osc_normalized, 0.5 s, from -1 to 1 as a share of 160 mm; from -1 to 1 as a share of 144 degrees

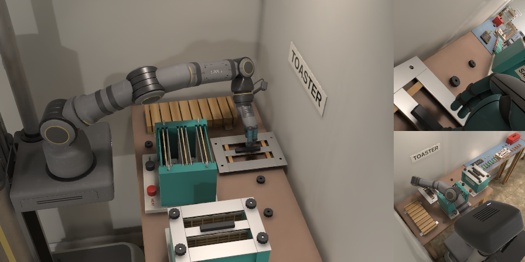R 599 -12 69, 0 0 -100, 0 -100 0, 24, tips 12 21 105, 18 58 105, 3 58 105. Base. Camera 256 -1022 1009, 13 75 -65, 99 -17 0

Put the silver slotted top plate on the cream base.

[0.004, 0.002, -0.160, 0.000, 0.000, 0.000, 0.41, 0.000, 0.000, 0.000, 0.000, 0.000, 0.000, 0.000, 0.000, 0.000, 0.000, 0.000, 0.000]
